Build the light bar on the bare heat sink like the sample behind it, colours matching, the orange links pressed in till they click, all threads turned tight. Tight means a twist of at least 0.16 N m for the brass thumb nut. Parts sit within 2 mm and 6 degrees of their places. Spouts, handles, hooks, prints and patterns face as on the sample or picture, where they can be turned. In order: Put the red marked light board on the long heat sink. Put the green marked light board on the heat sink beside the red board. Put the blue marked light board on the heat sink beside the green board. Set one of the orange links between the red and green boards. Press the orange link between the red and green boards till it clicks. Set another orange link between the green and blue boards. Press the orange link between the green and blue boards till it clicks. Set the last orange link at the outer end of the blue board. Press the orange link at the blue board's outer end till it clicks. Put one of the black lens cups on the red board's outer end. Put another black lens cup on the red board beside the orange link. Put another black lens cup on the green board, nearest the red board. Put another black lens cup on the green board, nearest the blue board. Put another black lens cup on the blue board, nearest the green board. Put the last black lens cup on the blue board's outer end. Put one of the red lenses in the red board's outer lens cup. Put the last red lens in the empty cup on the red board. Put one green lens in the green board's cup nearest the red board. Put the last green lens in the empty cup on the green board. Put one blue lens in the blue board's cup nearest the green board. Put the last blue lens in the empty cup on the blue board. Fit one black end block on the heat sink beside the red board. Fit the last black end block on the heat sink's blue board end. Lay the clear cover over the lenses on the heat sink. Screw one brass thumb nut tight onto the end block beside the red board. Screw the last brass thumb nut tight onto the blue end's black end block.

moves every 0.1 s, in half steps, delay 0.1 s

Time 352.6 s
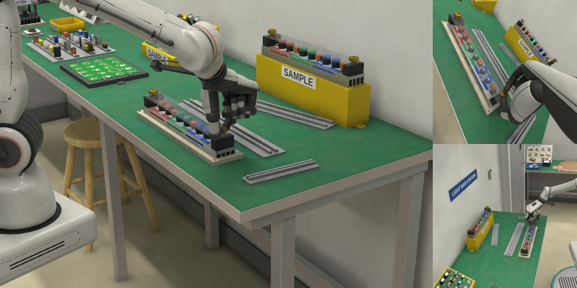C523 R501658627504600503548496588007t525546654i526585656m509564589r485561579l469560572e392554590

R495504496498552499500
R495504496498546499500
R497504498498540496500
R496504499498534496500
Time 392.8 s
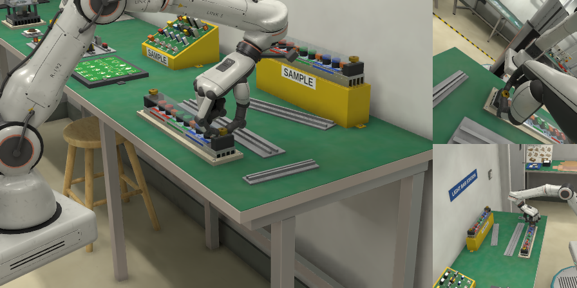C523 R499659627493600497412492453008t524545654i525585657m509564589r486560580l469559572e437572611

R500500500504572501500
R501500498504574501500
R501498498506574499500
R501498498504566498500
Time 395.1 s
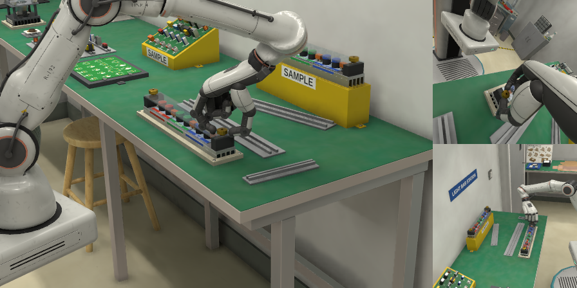C523 R499659628495600505406494532015t524541654i524591656m509562595r486559584l469557576e437570599

R496500499500414500500m500499507r500499506l501499506
R494500501499406502500
R496500502497404500500
R496500502496404499500
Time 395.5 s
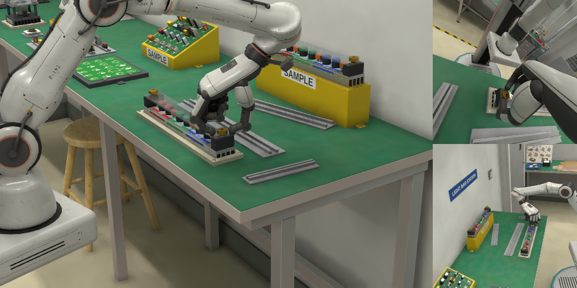C523 R499659627493600504404495474014t524541654i524592656m509562603r486557592l470556583e438572607

R496500499494406501500
R497500498494406501500
R497500498497404500500
R494500498497404500500
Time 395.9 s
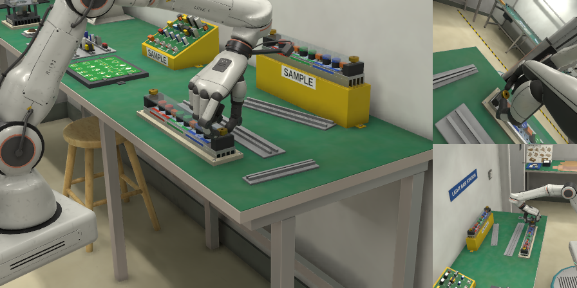C523 R499659627493600497445494417014t524542654i524592656m509562603r486557592l470556583e429568612

R496500499498406499500
R497498498498404499500
R497498498498404499500t500499501
R497498498498406499500
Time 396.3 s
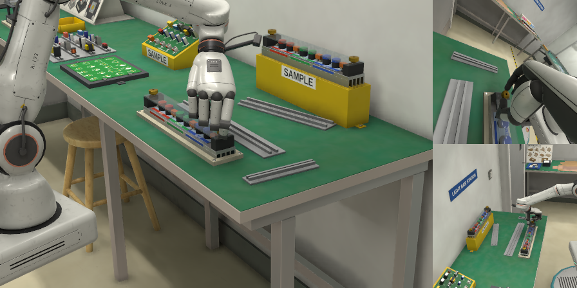C523 R499659626496600493514494401014t524542654i524592656m509562603r486557592l470556583e412560607

R497498498500404497500
R498500496500406497500
R500500497500408497500
R500500497501414498500
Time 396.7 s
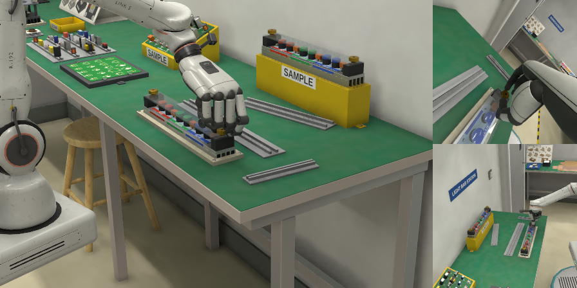C523 R499659626501600491575493434014t525541655i524592656m509562603r486557592l470556583e394555594

R497500498501420498500
R497500498502432497500
R500500497502452497500t499499501
R500500497501464498500
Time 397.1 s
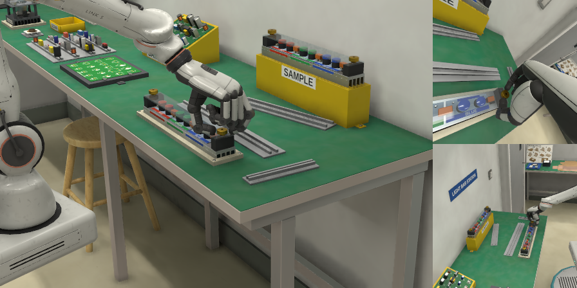C523 R499659626505600493599494487014t525542654i524592656m509562603r486557592l470556583e379555585

R500500500503470500500
R501500498503470500500
R500500497501470498500
R500500497501472498500
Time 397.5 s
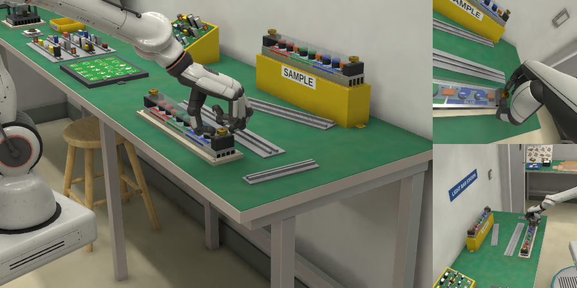C523 R499659626506600495599494513014t524541655i524592656m509562603r486557592l470556583e375555585

R500502497503472500500
R501502498503472500500
R501502498500474500500
R501502498500474500500t500499500
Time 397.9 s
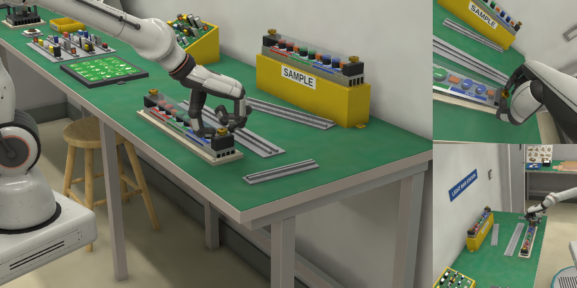C523 R499659626507600497594494534014t524541655i524592656m509562603r486557592l470556583e374555586

R501502498502474501500
R501502498502474501500
R500502500502472501500
R500502500503466500500
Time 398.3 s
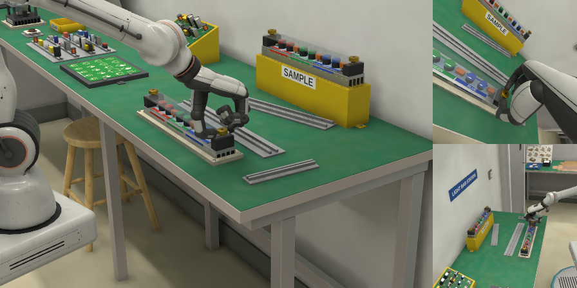C523 R500659626507600498585495552014t524541654i524592656m509562603r486557592l470556583e377555587

R500500500503460500500
R502500501502458501500
R503500500502458501500
R503502500502448501500
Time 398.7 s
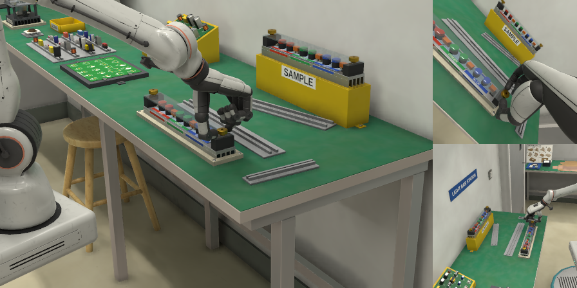C523 R500659627508600501567494574015t524541655i524592656m509562603r486557592l470556583e383554589

R502502501502432501500
R502502501500420503500
R502500501500414503500t499500500
R500500503500408503500
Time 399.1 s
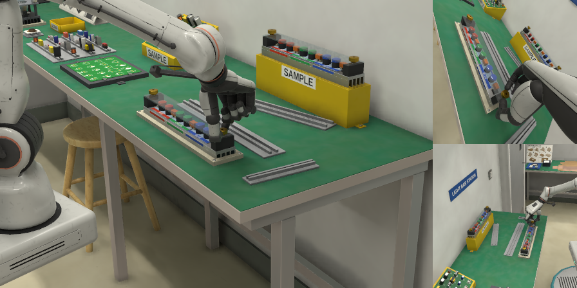C523 R500659627507600504525494597015t524541655i524592656m509562603r486557592l470556583e398555590

R500500503499404504500
R500502503499410504500t501500500m500500501r500500501
R500502500499430504500m500500502l500500501
R500500500499454504500r500500501
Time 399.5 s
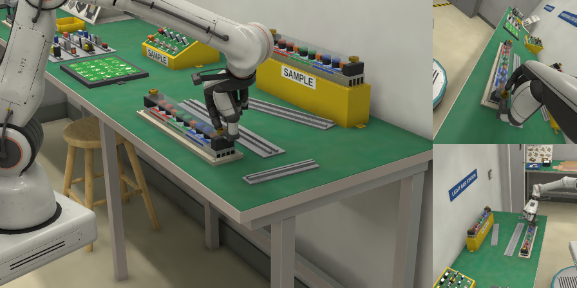C523 R500659628503600507458495590015t524541655i524592656m509561604r486557592l470556583e420560591

R499500502499478504500r500500501
R497500500
hold
R498498499499500502500
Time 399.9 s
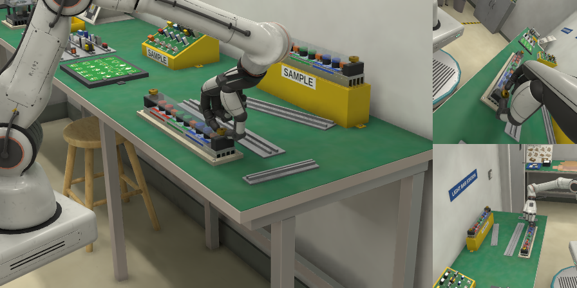C523 R500659628500600508439494579015t525541655i524592656m509561605r486557593l469556584e427563592

hold
hold
Rt500504500i501496500
Rt500505500i501495500
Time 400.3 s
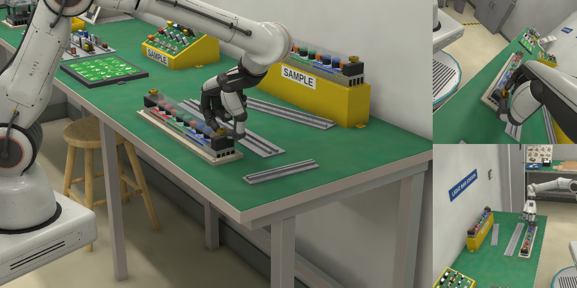C523 R500659628499600507439494579015t525541655i524592656m509561605r486557593l469556584e427564593

hold
Rt500503500i500495500
Ri499500500
Rt500500499i500498499
Rt500504497i501494497m500500496r500501496l501500497
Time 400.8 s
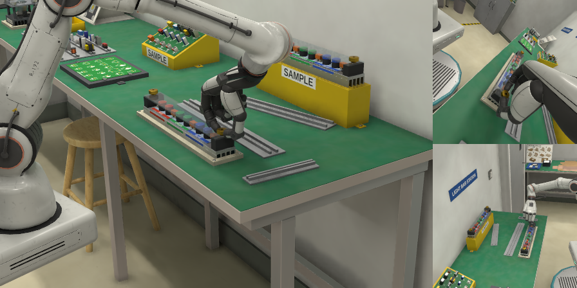C523 R500659628499600507439494579008t525545655i525587657m509561605r486557593l469556584e427564593

Rt501507496i502490495r500500496l501501496
R498498499500506500500m500500495r500500496
R500498500498522499500t501509497i502490496m500500495r500500496l501501496
R500496500498540499500r500500496
R498496499500550500500m500500496r500501496l501501497
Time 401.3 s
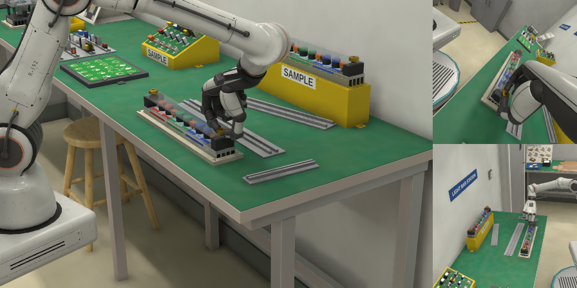C523 R500659628500600506445494583006t525546653i526585655m509562599r486557589l470557580e425563592

R498496499501556498500m500500496r500501496l500501497
R498498499502558497500m500500496r499501496l500501497
R498498499501558496500m500500496r499501496l500501497
R497498498500558497500m500501496r499501497l500501497
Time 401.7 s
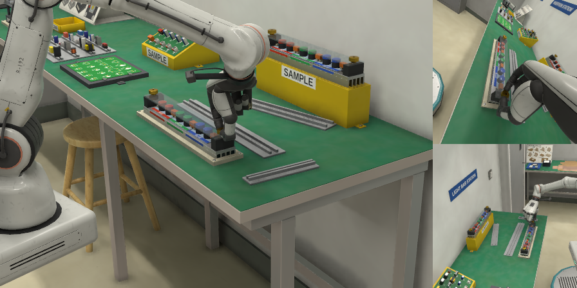C523 R500659628502600506482495598006t525546654i526585656m509562594r486558584l470558576e414558590

R497498498501558498500
R497498498502558497500m500502498r500502498l500501498
R497498498501558496500
R497498498500558497500
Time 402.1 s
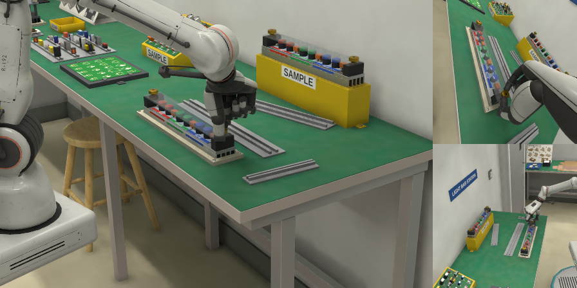C523 R500659627504600504526495597006t524546654i526585656m509563590r486559580l469559573e399555590

R497498498500556497500
R497498498500556497500
R497498498498552496500
R497498500498546496500
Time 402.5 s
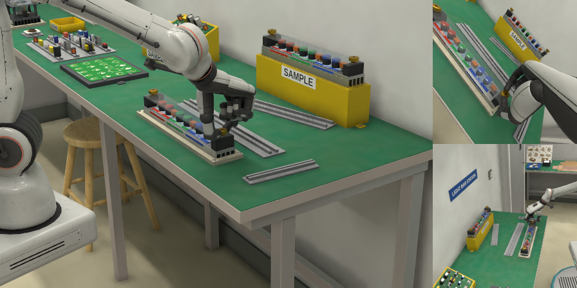C523 R500659627506600502564495577007t524546654i526585656m509564590r486560580l469560572e385554589

R497498500500538497500
R497498500500534497500
R500498500498530499500
R500498500498528499500
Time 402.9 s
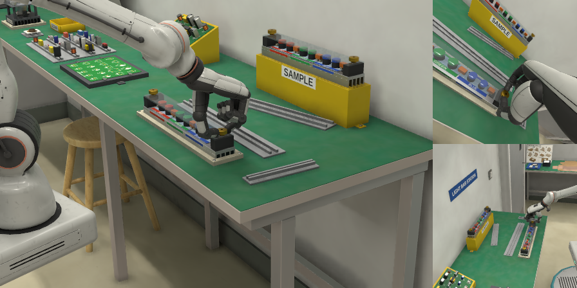C523 R500659626507600499585495553007t524546654i526585656m509564590r486560580l469560572e377555588

R499498502498528499500
R499498502498528499500
R499498502498528499500
R499498502500528497500
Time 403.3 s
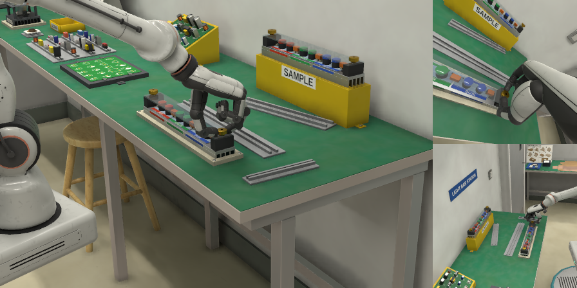C523 R500659626507600497594495534007t524546654i526585656m509564590r486560580l469560572e375555586

R500498500501528498500
R500498500500528500500
R497498500497534500500
R497498500497542500500
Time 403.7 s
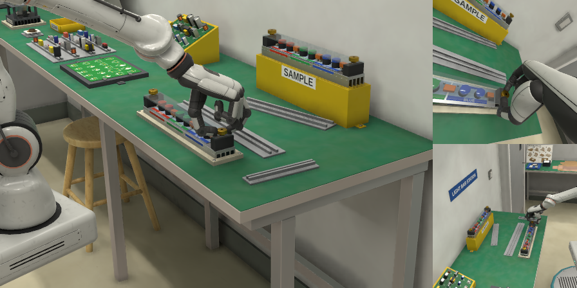C523 R500659626507600496599494514007t524546654i526585656m509564590r486560580l469560572e375555585

R500498500498550499500
R500496500498554499500
R500496500498558499500
R500498500500558500500
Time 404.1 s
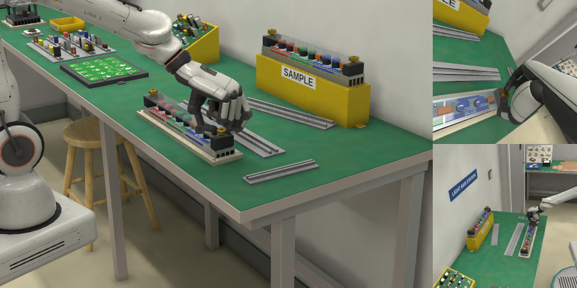C523 R499659626506600493597493478007t524546654i526585656m509564590r486560580l469560572e380555585

R500498500499558502500
R499498502499558502500
R499498502499558502500
R499498502499558502500
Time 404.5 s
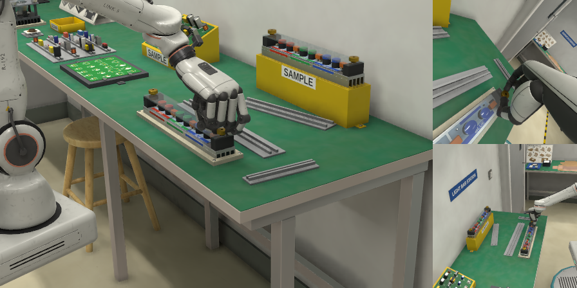C523 R499659626503600492579492439007t524546654i526585656m509564590r486560580l469560572e391554592

R499498502499558502500
R499498502499558502500
R499498502499558502500
R500498500500558503500
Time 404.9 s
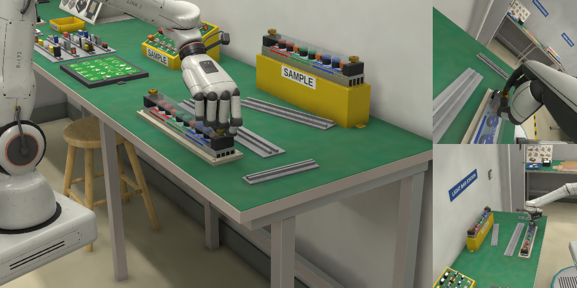C523 R499659626500600491546492412007t524546654i526585657m509564590r486560580l469560572e403557601

R500500500500558503500
R499500502500558503500
R499498502500558503500
R499500502502558501500t503509497m500500499r499501499
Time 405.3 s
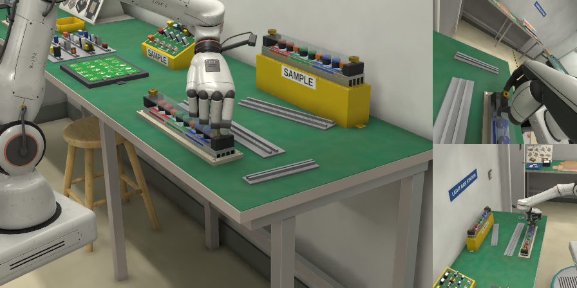C523 R498659627497600492505492400007t524546654i526585657m509564590r486560580l469560572e415561609

R500500500502558501500
R500498500500558503500
R500500500500558503500
R499500502502558501500
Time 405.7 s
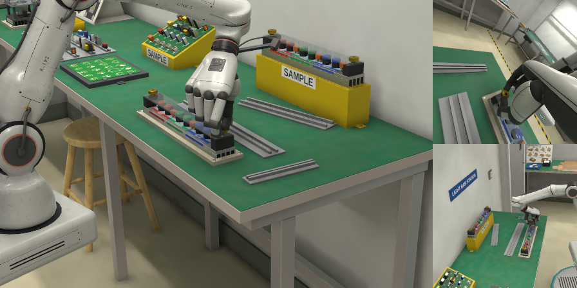C523 R498659627494600494462492408007t524547654i526585657m509564589r485561579l469560572e425566613

R499500502502558501500
R500500500502560501500
R500500500503560502500
R500500500503558502500
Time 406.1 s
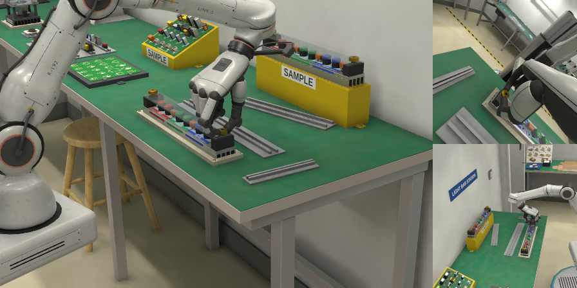C523 R498659627493600496427493432006t524547654i526585657m509564589r485561579l469560572e434571612

R500500500502558501500
R500500500503558500500
R500500500504558501500
R500500500504558501500
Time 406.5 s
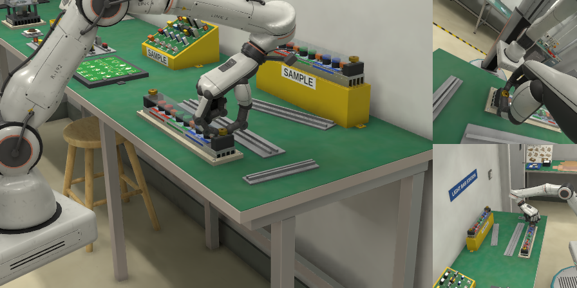C523 R499659628493600499405493470006t524547654i526585657m509564589r485561579l469560572e439573609

R500500500504558501500
R500498500503558500500
R500498500503556500500
R500498500506548499500
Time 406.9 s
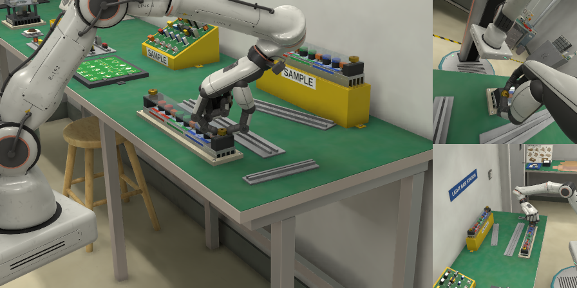C523 R499659628494600502401494512006t524547654i526585656m509564589r485561579l469560572e439572603

R500498500506536499500
R500498500503520500500
hold
hold
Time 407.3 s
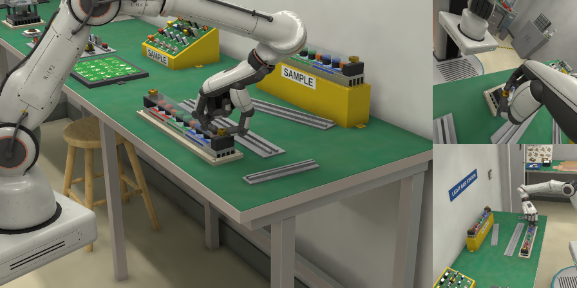C523 R499659628495600504408494538006t525547654i526585656m509564589r485561579l469560572e437570599

R500498500503500500500t502508497i501491496
Rt501503499i500496499
Rt500499500i501500500
Ri501501500
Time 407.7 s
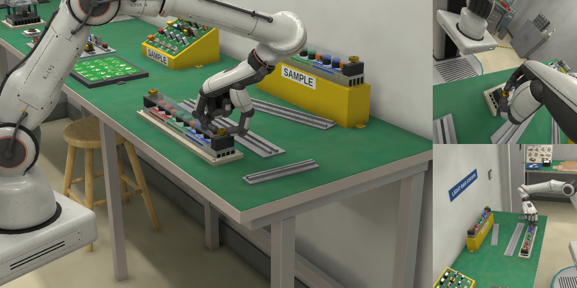C523 R499659628495600505408494539007t525546654i525585656m509564589r485561579l469560572e437570599

Rt500498500i500502500
Rt500498500
Rt500496500i499503500
Rt500496500i499504500
hold
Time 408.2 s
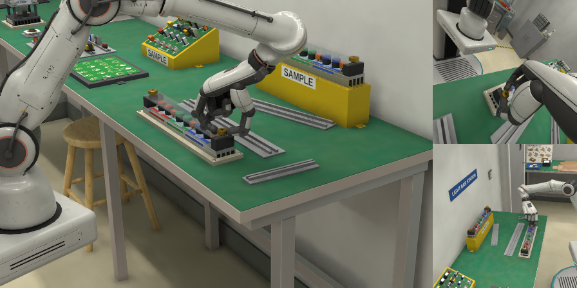C523 R499659628495600505408494539011t525543654i525588657m509564589r485561579l469560572e437570599

Rr501500500l499500500
Ri500500499
R496500499501484498500t500499500
R496500499501462498500
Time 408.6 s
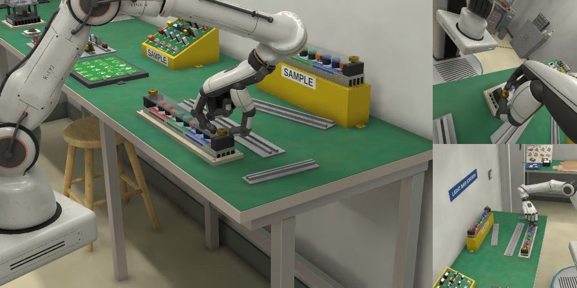C523 R499659628495600505408494539016t525541654i525591656m509564589r486561579l468560572e437570599

R496500499500438500500
R496500499499418502500r499500500l501500500
R496500502499408502500
R496500502497402500500t500501501i500501501m500499502r499499501l501499501
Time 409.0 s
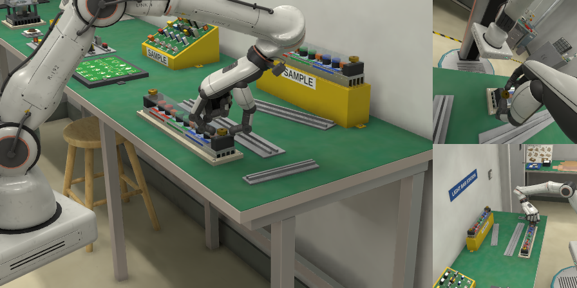C523 R499659628494600504400494497016t525540654i525591656m509564589r486561579l468560572e439572604

R496500499496402499500
R496500499496400502500
R496500499496400502500
R496500499496402499500t499499501
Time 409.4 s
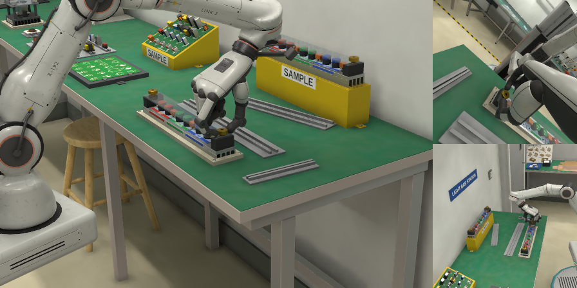C523 R498659627493600500429495430014t525542654i525592656m509563591r485560580l468559573e433570611

R497500498496402499500
R497498498497400500500
R497498498498400499500t498498501
R497500498498402499500
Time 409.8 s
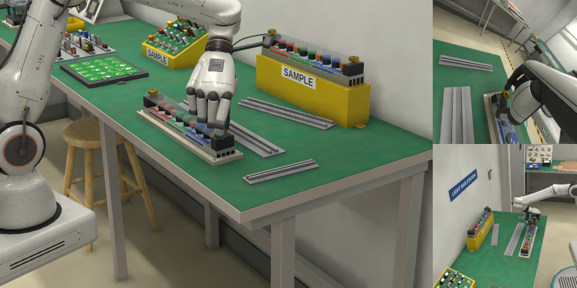C523 R499659627495600494495494400014t525542654i525592656m509563591r485560580l468559573e418562610

R497500498498414499500r501500500
R496500499500434497500
R497500498500458497500t500498500
Rr499500500
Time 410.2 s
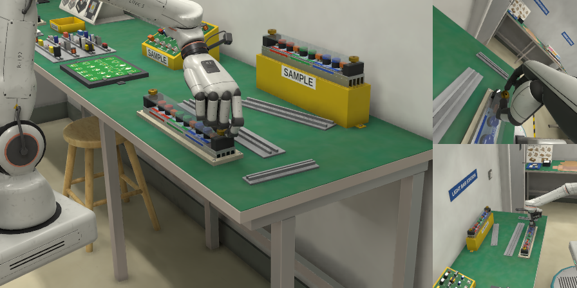C523 R499659626499600492554493416015t524541654i525592656m509563591r486560580l468559573e401556600

R498500499
hold
hold
hold
Rt501500501
